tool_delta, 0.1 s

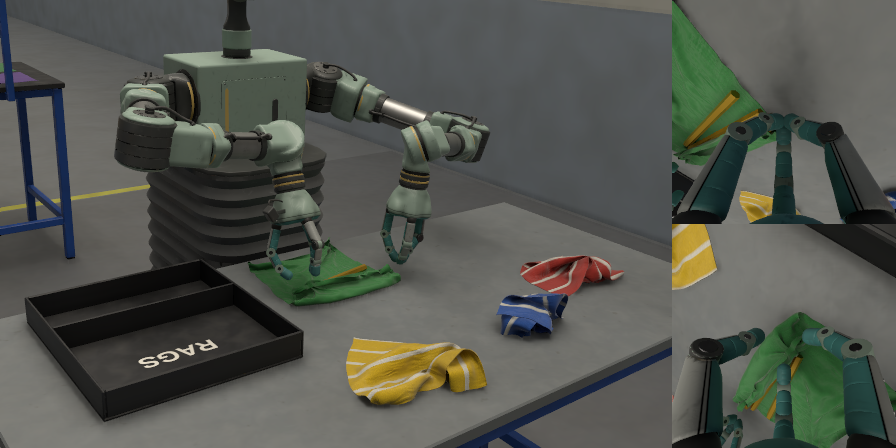R -35 590 1371, 22 93 -30, -55 37 75, 49, tips 0 -33 147, 28 16 146, -28 16 146. L 156 613 1513, -12 99 -8, 80 14 58, 0, tips 0 8 147, 7 -4 147, -6 -4 147. Base. Camera 655, 1 34 94, 100 -4 0

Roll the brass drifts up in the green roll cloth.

R500494502500500500501t500501500i500500500m501500500 L500503519500500499500t500494498i494504497m507504496 B500500500
